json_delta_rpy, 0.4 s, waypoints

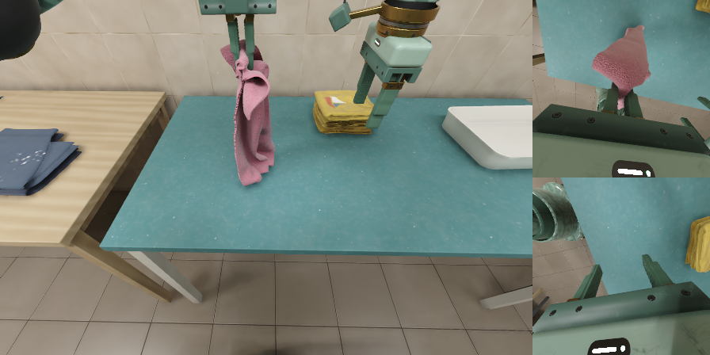R 539 -187 282, 2 1 -100, 100 0 2, 71. L 596 40 342, 1 -1 -100, 1 -100 1, 11. Base. Head 0 49. Camera 189 0 487, 66 0 -75, 0 -100 0

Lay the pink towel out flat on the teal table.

{"right": {"position": {"x": 0.4, "y": 0.0, "z": 33.2}, "rotation": {"roll": 0.0, "pitch": 0.3, "yaw": 0.0}}, "left": {"position": {"x": 1.9, "y": 0.2, "z": 32.8}, "rotation": {"roll": 0.2, "pitch": 0.8, "yaw": -0.1}, "grip": 0.05}, "base": {"forward": -0.1, "left": 0.5, "turn_left": 0.0}, "head": {"pan": -0.1, "tilt": 0.0}}
